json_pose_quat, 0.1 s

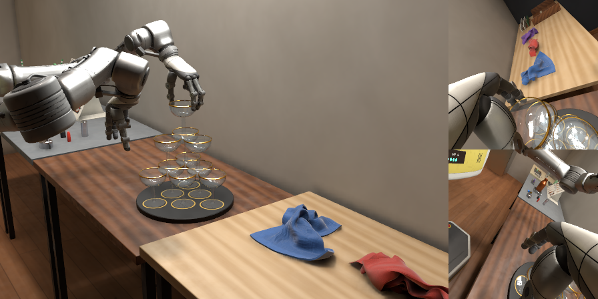R 456 -214 280, 0 0 -100, -8 100 0, 100, tips 9 -7 134, 26 110 136, 7 110 135, -11 43 71. L 687 -79 332, -1 -1 -100, -57 82 -1, 78, tips 11 -4 134, 26 -98 136, 7 -98 135, -11 -46 61. Base. Camera 217 -1542 696, 36 88 -32, 92 -38 0
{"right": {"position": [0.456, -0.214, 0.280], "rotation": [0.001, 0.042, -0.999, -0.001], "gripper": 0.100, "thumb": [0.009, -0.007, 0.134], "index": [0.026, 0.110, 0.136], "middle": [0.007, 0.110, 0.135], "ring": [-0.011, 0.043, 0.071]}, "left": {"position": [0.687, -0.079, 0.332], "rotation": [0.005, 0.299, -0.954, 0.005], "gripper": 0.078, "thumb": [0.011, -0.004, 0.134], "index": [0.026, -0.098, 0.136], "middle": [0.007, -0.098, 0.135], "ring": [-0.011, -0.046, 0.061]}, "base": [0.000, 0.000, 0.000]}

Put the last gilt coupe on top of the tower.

{"right": {"position": [0.456, -0.214, 0.281], "index": [0.026, 0.109, 0.136], "ring": [-0.011, 0.043, 0.072]}, "left": {"position": [0.688, -0.080, 0.330], "gripper": 0.064, "thumb": [0.011, -0.007, 0.134], "index": [0.025, -0.097, 0.136], "middle": [0.007, -0.096, 0.135], "ring": [-0.011, -0.045, 0.061]}}
